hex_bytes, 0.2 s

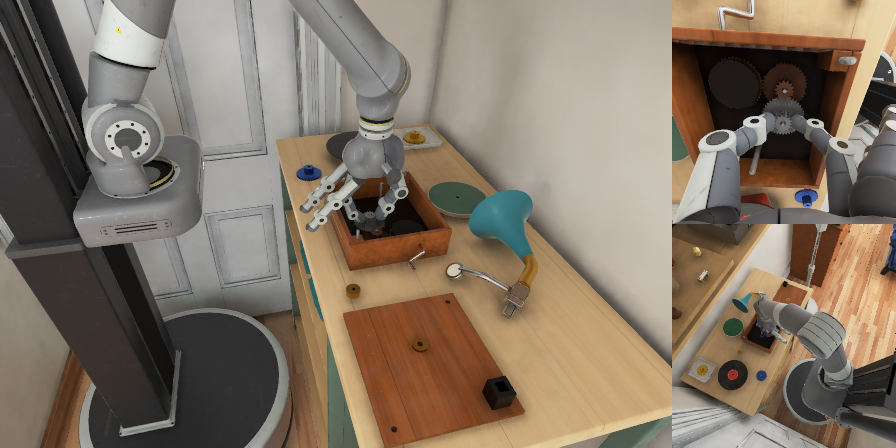R 72 494 663, 0 100 0, -97 0 -24, 19, tips 0 -24 176, 30 124 157, 0 19 179, -30 125 157. Base. Camera 550, 0 62 78, 100 -1 0

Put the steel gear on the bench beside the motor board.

800800800800800800FB280085E7E38007C08348007A47D88007C4836800800800
